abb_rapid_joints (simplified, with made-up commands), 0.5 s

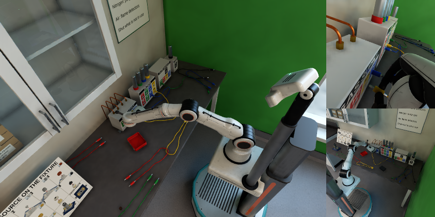R joints -18 56 62 -75 82 113, 831 53 885, 34 -11 -94, 0 -99 12, 0, tips 27 51 154, 26 80 156, 9 65 86, -14 62 77, -32 61 70. Torso joints 508. Base. Camera 72 743 2049, 39 -55 -73, -85 -51 -7
MoveAbsJ [-17.7,55.7,62.0,-75.2,81.5,112.8], v10, fine, tool0;
g_MoveTo 0.1;
Set_thumb [26.8,51.0,154.1];
Set_index [25.9,79.8,155.9];
Set_middle [8.9,65.1,86.0];
Set_ring [-14.3,62.4,76.9];
Set_little [-32.0,60.6,69.8];
Set_torso [507.6];
Set_base [0.0,0.0,0.0];

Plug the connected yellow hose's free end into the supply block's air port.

MoveAbsJ [-17.4,55.2,62.9,-75.2,79.8,112.6], v10, fine, tool0;
g_MoveTo 0.0;
Set_thumb [29.2,64.8,148.4];
Set_index [28.9,65.8,147.8];
Set_middle [8.9,64.3,88.4];
Set_ring [-14.3,62.3,78.6];
Set_little [-31.1,60.1,70.9];
Set_base [0.0,-0.1,0.0];
